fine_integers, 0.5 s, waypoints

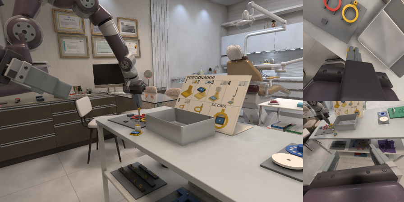R 336 -65 291, 40 77 -50, 87 -48 -4, 94. L 356 512 145, 9 36 -93, 96 -26 -1, 4. Base. Camera 597 -381 320, -19 97 -17, 98 18 -4
33630,-6495,29091,-20253,-11638,-11415,9400,35632,51203,14488,-22840,-17428,-4306,404,0,0,0

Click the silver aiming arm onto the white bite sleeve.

33646,-6460,29087,-20245,-11638,-11428,9400,35659,51216,13661,-22842,-17425,-4305,23,-30,-20,8
